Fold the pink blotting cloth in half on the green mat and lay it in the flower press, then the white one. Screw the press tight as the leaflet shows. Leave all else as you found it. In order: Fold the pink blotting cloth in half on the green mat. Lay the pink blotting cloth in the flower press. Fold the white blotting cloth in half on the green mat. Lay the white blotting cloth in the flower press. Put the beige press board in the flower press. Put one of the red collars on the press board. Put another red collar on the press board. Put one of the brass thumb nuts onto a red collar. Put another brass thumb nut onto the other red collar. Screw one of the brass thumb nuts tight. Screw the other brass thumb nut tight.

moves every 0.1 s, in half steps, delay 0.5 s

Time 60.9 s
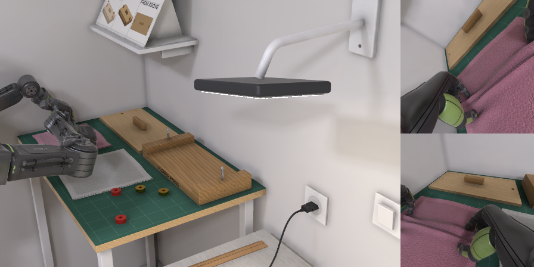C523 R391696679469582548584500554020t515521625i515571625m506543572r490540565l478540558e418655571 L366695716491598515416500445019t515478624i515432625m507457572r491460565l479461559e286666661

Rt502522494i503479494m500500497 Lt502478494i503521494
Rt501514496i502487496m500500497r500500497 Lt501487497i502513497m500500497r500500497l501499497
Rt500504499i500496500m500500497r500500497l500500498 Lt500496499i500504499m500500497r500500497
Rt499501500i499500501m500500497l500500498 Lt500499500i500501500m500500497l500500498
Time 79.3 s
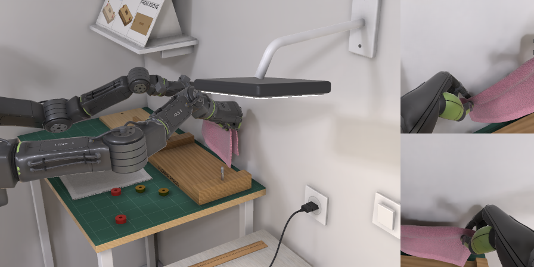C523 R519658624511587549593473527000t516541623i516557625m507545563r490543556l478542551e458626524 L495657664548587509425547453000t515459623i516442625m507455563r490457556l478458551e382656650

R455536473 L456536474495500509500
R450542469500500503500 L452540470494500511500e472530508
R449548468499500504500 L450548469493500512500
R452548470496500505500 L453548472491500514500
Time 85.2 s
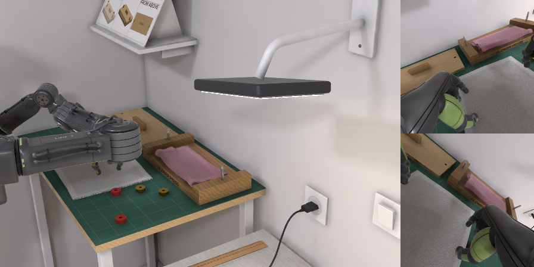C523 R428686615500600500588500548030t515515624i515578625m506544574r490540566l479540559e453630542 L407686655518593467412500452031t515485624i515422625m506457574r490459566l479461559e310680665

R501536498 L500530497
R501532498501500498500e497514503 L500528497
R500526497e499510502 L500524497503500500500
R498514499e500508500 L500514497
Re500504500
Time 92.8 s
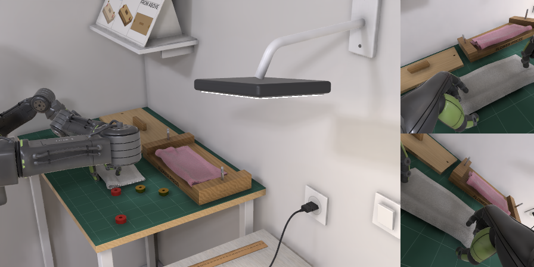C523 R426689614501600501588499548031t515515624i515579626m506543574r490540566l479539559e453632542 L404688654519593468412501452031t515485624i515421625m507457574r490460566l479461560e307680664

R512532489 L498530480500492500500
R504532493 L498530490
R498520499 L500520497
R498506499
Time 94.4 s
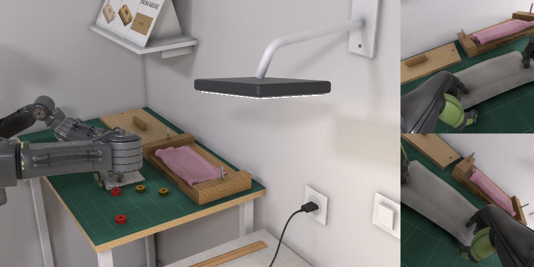C523 R428695613501600501585499552022t515522624i515576625m506543574r490541566l479539559e454636539 L405694651521593468415501448023t515479624i515424625m507457574r490460566l478461560e305684660

Rt500506499i501490498m500500497r500500497 Lt499504501i499499500
Rt500499501i500498500m500500497l501500498 Lt500497500i500506499m499500500r500499500l500500501
Rt500497502i500501501m500500497r500500497l500500498 Lt501485497i501514497m500500497r500500497l501500497
Rt499496502i499501501m500500497l500500498 Lt502479494i503521495r500500497l501500497
R500502497t499496502i499502501r500501498 Li502517496m500500497r500500497
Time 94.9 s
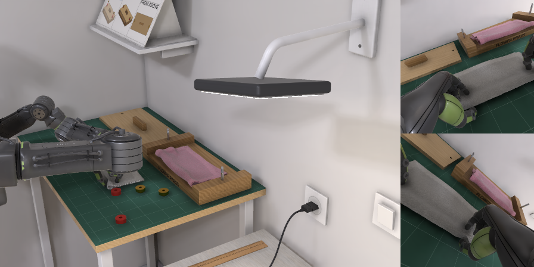C523 R428696613501600501585499552005t516534622i516565624m506543571r490541564l479539558e454636539 L405694651521593468415501448017t516474623i516427625m507457573r490460565l478461559e305684660

L498500496t500490497i501511497m500500497r500500497l501499498
Rt499496501i499504501m500500502r500500502l500500502 Lt500496500i500505499m500500497l501499498
Rt499494501i499506502m500498504l501498503 Lt500499501i500502500m500500497r500500497l500500498
Rt500494501i499507502m500500507r500499506l500499505 Lt500501501i500501500m500500497r500500497l500500498
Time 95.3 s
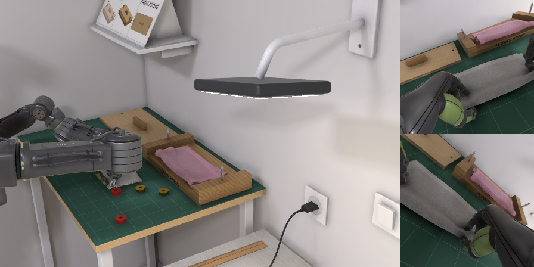C523 R428696613501600500585499552000t516537622i516560623m506543568r490540561l479540555e454636539 L404695651520593468415501448011t516470623i516431624m506457573r490459565l478461559e305684660

Ri499508502 Lt499502501i499500501m500500497l500500498
Ri499509502r499501503l500501503 Lt499503501i499499501m500499498r500499499
Rt500505499i499503501m500501502r499500502 Li499498501m500499500
Rt500510498i500497500m500500499r500500499l500501499 Lt499504501i499497501m500500502r500500503l500500502
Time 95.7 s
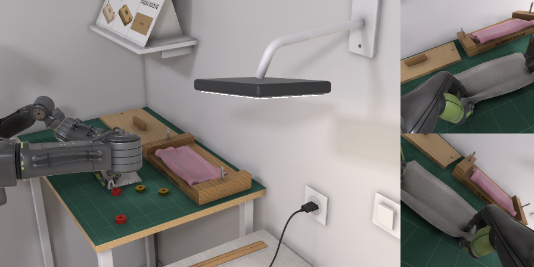C523 R428696613501600500585499553005t515532624i516560624m506543567r491541560l479540555e454636539 L404695651520593468415500448000t516461621i517441623m507457568r490460561l479460555e305684660

Rt501515496i501492498m500500497r500500497l500500497 Lt499506501i499495501m500501507l500501505
Rt501515496i501490497l501500497 Lt500506501m500500505r500501507
Rt501512496i502489496m500500497r500500497l501501497 Lt500502501m500500507l500501505
Rt501512496i502487495m500500497r500500497 Lt501492499i500502500m500500503r500500503l500500502
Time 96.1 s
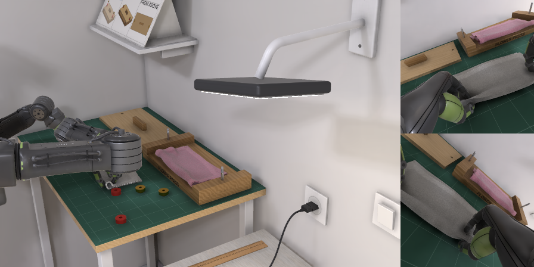C523 R428696613500600500585499553010t515527624i516562624m506543573r490541565l479539559e454636539 L404695651520593468415500448000t516464623i516441624m507456565r490459558l479460553e305684660

Rt501513496i503486495m500500497l500500498 Lt501484495i501509497m500500499r500499498l500499499
Rm500500497r500500497l500500498 Lt502479493i503515495m500500497r500500497l501499497
Ri502486495m500500497l500500498 L500502497t501485494i502513495m500500497r500500497
Rt500509497i501488496m500500497r500501497l500501498 Lt501488496i502511496m500500497r500500497l501499498
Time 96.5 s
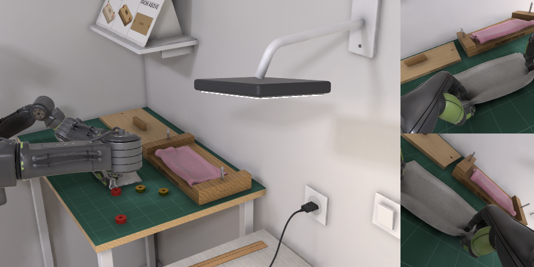C523 R428696613501600500585499552000t516539622i516558624m506543570r490540563l479539557e454636539 L404695651520593468415500448005t515469624i516441624m507457571r491460564l479461557e305684660

Rt500507498i501490497m500500497l500501498 Lt501490497i501510497m500500497l500500498
Rt500504499i501493498m500501498l500501498 Lt501492498i501508498m500500497r500500497l500500498
Rt501510497i502487496r500501499 Lt501486495i502513495m500500497r499500497l500500498
R498504496t501514494i503483494m500501499 Lt502484494i503515494m500500497l500499498
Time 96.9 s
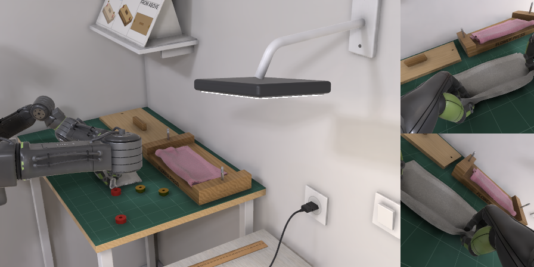C523 R428696613501600500585499552000t517540622i517558624m507543567r490540559l479540554e454636539 L404695651520593468415500448000t516461622i517443623m507456571r491460563l479460557e305684660

Rt501515494i503483493r499501499 Lt502483494i503516494m500500497r500499498l500499498
Rt501516494i503482493r499501499 Lr500499498l500499498
Lt501483493m500499498
Lt501482493i502517493r500499499
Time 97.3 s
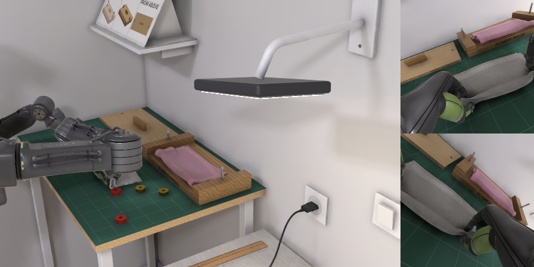C523 R428696613501600500585499552000t516540623i516558624m507544564r490541557l478541552e454636539 L404695651520593468415501448000t516462623i516443624m507456567r491460560l479460554e305684660

hold
Lr500498499
Rt501516493
R501494496e501492498 L501492498500500500500
R506478499501500498500e503482497 L506476499501500498500
R512452505504500495500e503468500 L515450504504500495500e524494512
R518422510506500492500e504454498 L521426509505500491500
R525408513506500489500e501448496 L525414513506500489500
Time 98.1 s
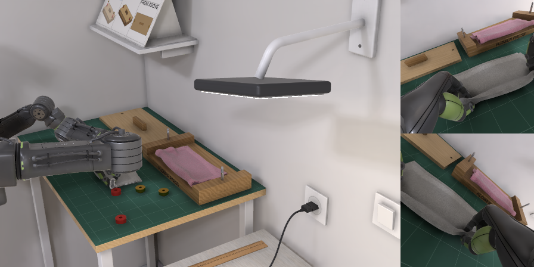C523 R428696613501600501585499552000t516540623i516558624m507545563r490542556l478541551e454636539 L404695651520593468415501448000t516461623i518444624m507455563r490457556l478459551e305684660

R532404518507500488500e500448497 L532408518507500488500
R542406522509500486500e498452496 L542408522509500486500
R550412524510500485500e498456493 L549412525510500485500
R558422512510500485500e501464480 L558420512511500483500
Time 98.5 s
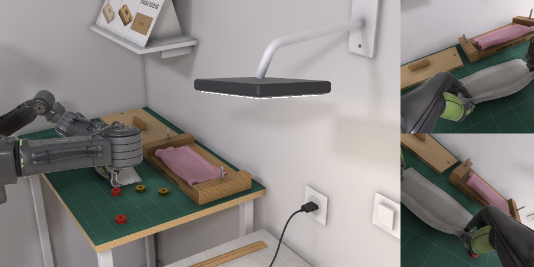C523 R430689614503600502585497552000t516540623i516558624m507545563r490542556l478541551e454632539 L407688652522593470415503448000t516461623i518443624m507455563r490457556l478459551e307682661

R564430488510500485500e507470457 L566428490511500483500
R570442460507500488500e514478431 L571442458510500485500
R568464431505500494500e516492409 L568464431507500488500
R568478419504500495500e513500397 L568480419506500490500
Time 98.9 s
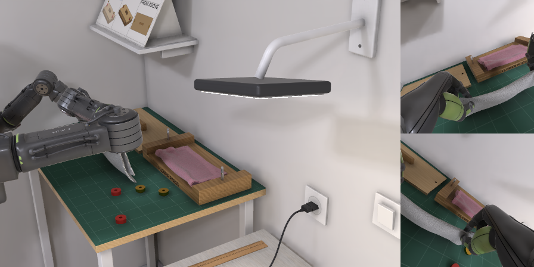C523 R440667620514599508584484552000t516541623i516558625m507545563r490542556l478541551e454619537 L416667658532592476416516448000t516460623i518443625m507455563r490457556l478459551e322676668

R571488421e506504399 L569488420505500491500i502518492
R578492440503500497500 L578490437505500491500
R591494466 L592494465505500491500
R596496497 L596498497505500491500
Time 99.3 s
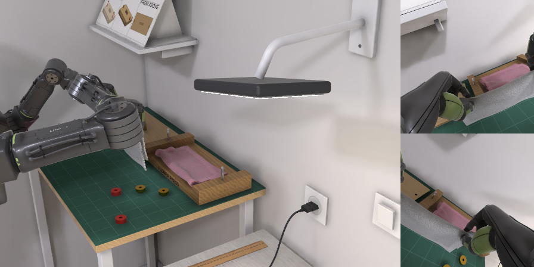C523 R455655613521597513583475551000t516541623i516558625m507545563r490542556l478541551e457614523 L431655652541589482418528450000t517460623i518443625m507455563r490457556l478459551e341674668

R596500525 L594502524505500491500
R591500544e503504537 L591502544505500491500
R586500553e503504552 L586502553502500491500
R585500558e501506561 L585502558502500491500
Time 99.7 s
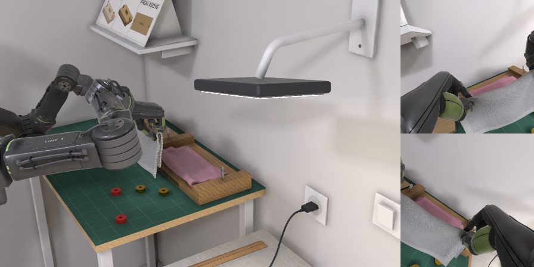C523 R470653601523596515582472550000t516541623i516558625m507545563r490542556l478541551e457615507 L446653639546587485420534451000t517460623i518443625m507455563r490457556l478459551e354674662

R585502558e498506568 L582502558504498493500
R583500556 L583502556504498493500
R582500555 L582502555504500493500
R567500548 L567500548504500493500
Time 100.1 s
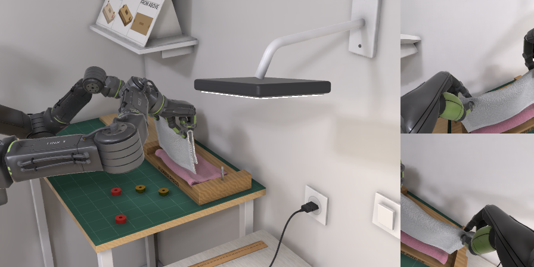C523 R494654608523596514582473550000t516541623i516558625m507545563r490542556l478541551e458618510 L470654646551585488422540453000t517460623i518443625m507455563r490457556l478459551e366669657

R546500536 L546500536502498494500
R525498520 L525498520501498496500
R506498508 L508496509
hold
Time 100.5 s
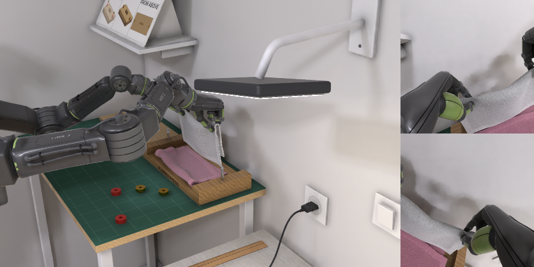C523 R510654618523596514582473550000t516541623i516558625m507545563r490542556l478541551e457619521 L486654656554584490423544453000t517460623i518443625m507455563r490457556l478459551e373664655

R497498500503500500500
R497498500
hold
hold
